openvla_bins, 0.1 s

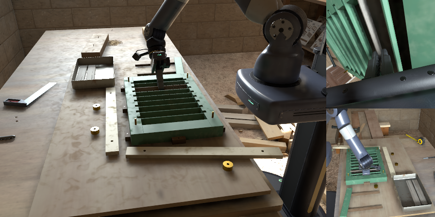R -9 -83 1099, 11 98 -19, -13 20 97, 7. Base. Camera 520, 0 -88 -48

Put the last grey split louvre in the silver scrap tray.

127 119 130 128 128 128 0 128 128 128
